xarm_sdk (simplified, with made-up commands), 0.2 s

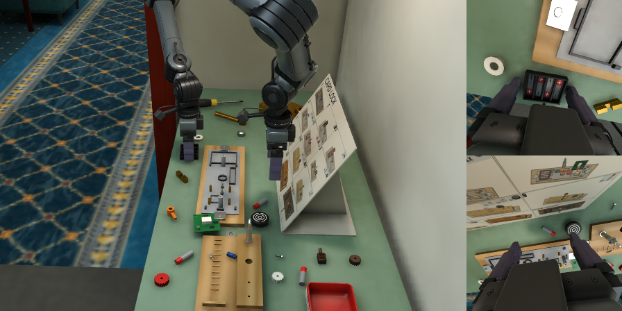R 330 -166 132, 0 0 -100, 0 -100 0, 94. L 81 78 18, 0 0 -100, 7 -100 0, 90. Base. Camera 230 -1237 849, -1 84 -54, 100 2 2
right.set_servo_cartesian([329.8, -165.7, 131.9, -180.0, 0.1, 0.0])
right.set_gripper_position(850)
left.set_servo_cartesian([81.3, 78.0, 17.8, 179.8, -0.2, 4.0])
left.set_gripper_position(814)
base.move(0.0, 0.0, 0.0)

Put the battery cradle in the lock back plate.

left.set_servo_cartesian([81.4, 77.9, 18.8, 180.1, 0.4, 4.0])
left.set_gripper_position(624)
base.move(-0.1, 0.0, 0.0)
